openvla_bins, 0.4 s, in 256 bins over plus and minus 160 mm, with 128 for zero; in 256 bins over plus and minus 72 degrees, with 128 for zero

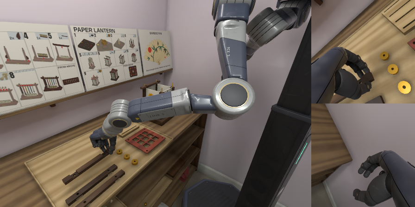R 448 -126 983, -3 91 42, 3 -42 91, 34, tips 15 23 125, 24 71 126, 6 71 125, -10 40 67, -21 39 60. L -190 184 615, -3 91 41, 79 27 -55, 15, tips 15 -31 125, 24 -61 125, 6 -61 126, -9 -40 59, -21 -39 54. Base. Camera 498, 3 -91 -41

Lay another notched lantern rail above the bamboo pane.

128 128 128 128 128 128 90 128 128 128 128 128 128 128 128 128 128 128 128 128 128 128 176 75 153 128 128 128 1 128 128 128 128 128 128 128 128 128 128 127 126 128 127 126 128 128 128
